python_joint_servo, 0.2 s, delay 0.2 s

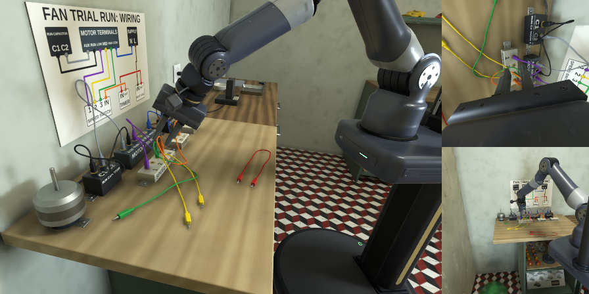R joints -12 57 64 -26 36 123, 716 78 128, 47 -17 -87, 88 -1 47, 22. Torso joints 542. Base. Camera 649 649 388, -12 -89 -44, -99 10 6
arm.servo_j([-0.204, 0.997, 1.111, -0.453, 0.630, 2.140])
arm.gripper.move(0.022)
torso.move(0.542)
base.move(0.000, 0.000, 0.000)

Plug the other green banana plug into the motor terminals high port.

arm.servo_j([-0.166, 1.107, 0.888, 0.206, 0.702, 1.936])
